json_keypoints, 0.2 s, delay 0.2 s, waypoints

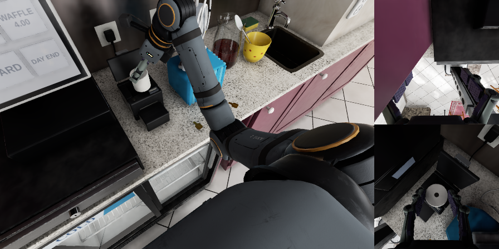R 588 -174 175, 43 35 -83, 64 -77 1, 54. L 407 336 260, 1 1 -100, -1 -100 -1, 106. Camera 132 -39 565, 45 -31 -83, -56 -83 1
{"right": {"points": [536.1, -216.9, 274.9, 564.2, -146.2, 175.0, 611.8, -202.8, 175.7]}, "left": {"points": [406.1, 334.3, 379.7, 406.9, 272.6, 259.0, 407.9, 398.6, 260.4]}}

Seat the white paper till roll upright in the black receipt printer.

{"right": {"points": [559.4, -201.5, 273.4, 595.4, -135.9, 174.2, 634.3, -187.5, 175.2]}, "left": {"points": [405.8, 333.6, 380.1, 406.4, 271.5, 259.6, 407.2, 397.5, 260.6]}}
